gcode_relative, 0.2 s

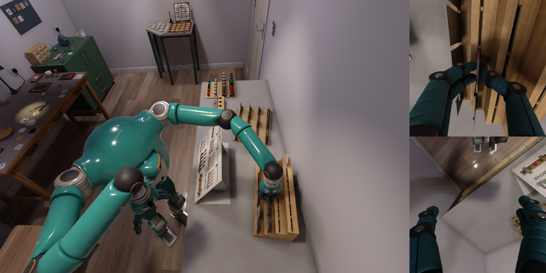R 352 -119 366, 0 0 -100, 0 100 0, 126, tips 0 -75 146, 12 74 147, -12 74 147. L 620 281 114, 6 3 -100, 89 46 7, 1, tips 0 9 145, 12 -9 146, -12 -9 147. Base. Camera 686 -172 1041, -45 48 -76, 79 61 -8

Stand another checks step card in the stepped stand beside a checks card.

T2 G91 G1 X-0.2 Y0.2 Z2.9 A0.0 B0.0 C0.0 S9.1
T2 M100 (thumb) 0.0 4.3 0.2
T2 M100 (index) 0.0 -4.0 0.1
T2 M100 (middle) 0.0 -4.1 0.1
